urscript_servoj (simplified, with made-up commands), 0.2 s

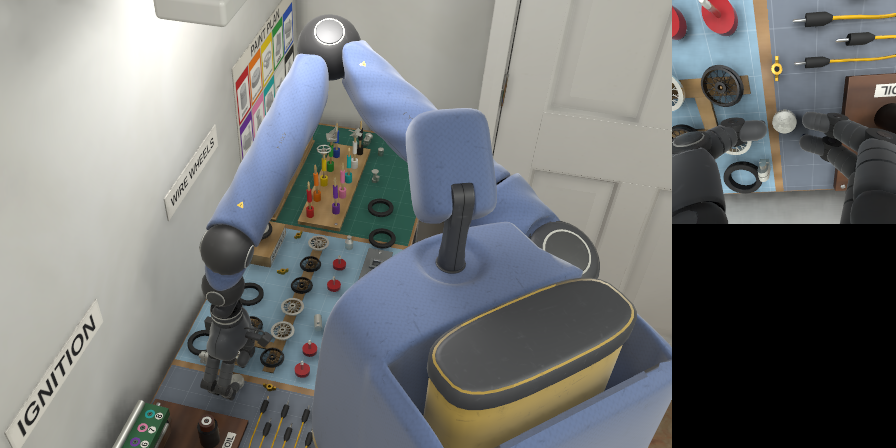R joints 115 -13 -104 123 -60 10 96, 364 248 13, 0 0 -100, -64 77 0, 40, tips 0 -32 158, 15 30 161, -15 31 160. Torso joints 559. Base. Camera -551 519 1249, 66 -36 -66, -47 -88 1
servoj([2.0106, -0.2283, -1.8199, 2.1509, -1.0520, 0.1766, 1.6719])
rq_move(188)
set_thumb([0.000, -0.032, 0.158])
set_index([0.015, 0.030, 0.161])
set_middle([-0.015, 0.031, 0.160])
set_torso([0.559])
set_base([0.000, 0.000, 0.0000])

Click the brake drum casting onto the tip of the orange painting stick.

servoj([1.9927, -0.2368, -1.8441, 2.1465, -1.0433, 0.1518, 1.6681])
rq_move(189)
set_middle([-0.015, 0.030, 0.160])
set_base([0.000, 0.000, -0.0002])
